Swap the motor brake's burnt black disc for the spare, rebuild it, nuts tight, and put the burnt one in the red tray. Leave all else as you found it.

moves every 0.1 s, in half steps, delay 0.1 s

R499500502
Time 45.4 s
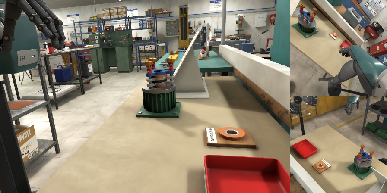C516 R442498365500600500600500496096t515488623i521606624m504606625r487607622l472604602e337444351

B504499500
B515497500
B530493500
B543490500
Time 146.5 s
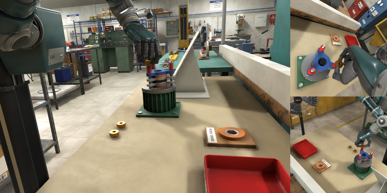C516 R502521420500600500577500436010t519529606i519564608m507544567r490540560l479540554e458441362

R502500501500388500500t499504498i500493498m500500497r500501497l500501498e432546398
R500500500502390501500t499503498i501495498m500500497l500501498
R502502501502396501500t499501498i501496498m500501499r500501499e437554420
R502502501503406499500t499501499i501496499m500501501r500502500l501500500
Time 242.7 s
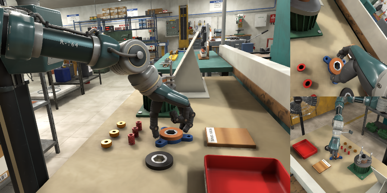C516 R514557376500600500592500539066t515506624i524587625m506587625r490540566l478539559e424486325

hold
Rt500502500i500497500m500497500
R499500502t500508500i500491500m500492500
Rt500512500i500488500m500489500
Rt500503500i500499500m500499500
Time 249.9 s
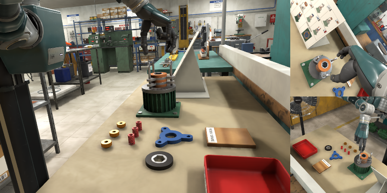C516 R510508419500600500593500537066t515506625i524587626m506588626r490540566l479539560e447464338

R505506391
R505508391500502500500
R506512394
R506526398
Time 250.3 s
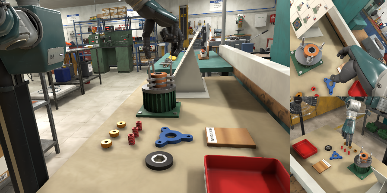C516 R512510396500600501593500537066t515506625i524587626m506588626r490540566l479539560e432472329

R503548408
R501572424
R501588443e464528487
R501600462497502501500e477522492
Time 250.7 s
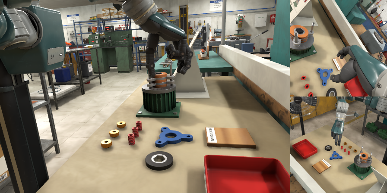C516 R514523379500600501593500537066t515506625i524587626m506588626r490540566l479539560e423480325

R500606477e491518497
R498604489
R495592496
R496568501
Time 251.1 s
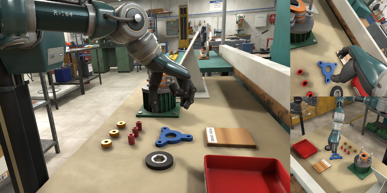C516 R514545376499600500593501536066t515506625i524587626m506588626r490540566l479539560e422483324

R497534501501500498500
R499510502
hold
hold
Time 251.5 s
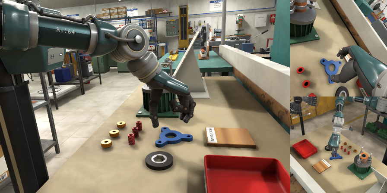C516 R514549376500600500593500536066t515506625i524587626m506588626r490540566l479539560e423484324

hold
hold
hold
R499500502
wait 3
R497522503500502500500
R497546503
R497554503500502500500
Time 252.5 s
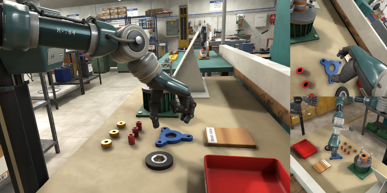C516 R514552376500600500594500535066t515506625i524587626m506588626r490540566l479539560e424485325

R497542503
R496522505
hold
hold
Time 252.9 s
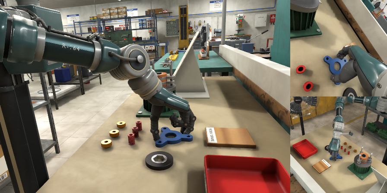C516 R514559376501600501594499534066t515506625i524587626m506587625r490540566l479539560e425487325

Rt500502500i500499500m501497500
Rt500507500i500493500m501492500
Rt500511500i500490500m501488500
Rt500505500i500489500m500494500
Rt501504500i500499500m500498500
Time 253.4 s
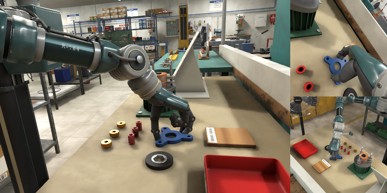C516 R514559376501600501594499534055t515510625i524581626m507581625r490540566l479539560e425487325

Rt501518498i499497499m499492498r500501498l500500498
Rt502531494i499491498m499486496r500500497l501500497
Rt503534492i499488498m499483495r500500497
Rt503535491i499484498m500479495r500500497l501501497
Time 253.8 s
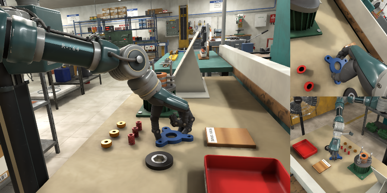C516 R514559376501600501594499535052t515513624i523580625m506581625r490540563l479539557e425487325

Rt502535491r500500497
Rr500500497l500500498
Rr500500497l500500498
hold
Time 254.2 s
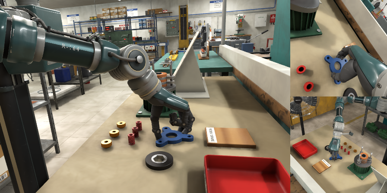C516 R514559376501600501594499534051t515513625i524579625m506581625r490540560l479540554e425487325

R496498501r500501497l500501498
R497468501
R497430501
R501394504r499501499l500501498e482474498
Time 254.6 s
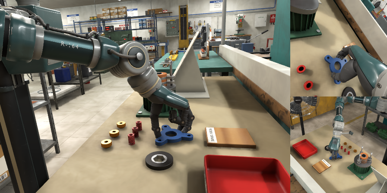C516 R514553376500600501594500534051t515514625i524579625m507581625r490541557l478541552e423486324

R499380504
R502376507
R500380513r500502499
R499390538500498500500
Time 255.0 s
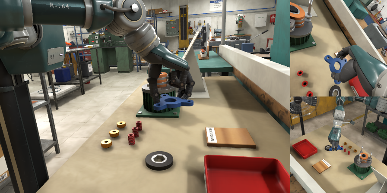C516 R514529377500600500594500535051t515514625i524579625m507581625r490542556l478542551e421481324

R496404564
R495428592500498500500e545462516
R494448608500498500500
R493468616499496502500
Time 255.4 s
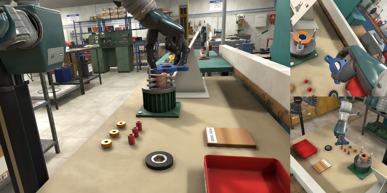C516 R513514393500600500593500536051t515514625i524579625m507581625r490543556l478542550e430473328

R492482618
R491492620500498500500e574466543
R492496618501498498500e574466549
R490498611e569468552
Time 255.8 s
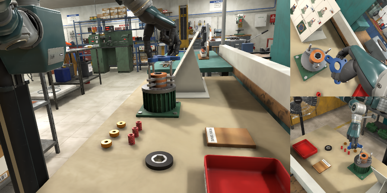C516 R511512417500600500593500538051t515514625i524579625m507581625r490543556l478542550e446466337

R492498595500498500500e561476549
R494498559e537486532
R498498525
hold
